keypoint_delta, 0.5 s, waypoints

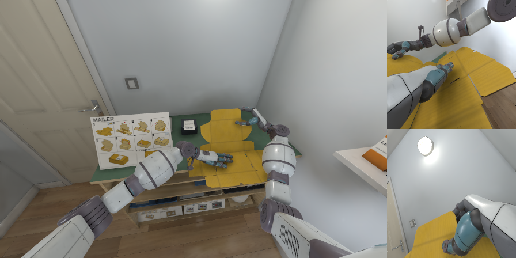R 288 459 708, -95 23 22, 7 -52 85, 57, tips 22 19 153, 30 97 154, 5 97 155. L 119 691 485, 23 97 7, -95 24 -20, 35, tips 73 -128 92, 37 -177 120, 6 -190 125. Base. Camera 1529, 0 62 78, 100 0 0

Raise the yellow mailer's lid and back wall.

R513482463513523529487477467t497500500i500500500m500500500 L505509502499497496470510490t499500500i500502502m500518517 B500500500
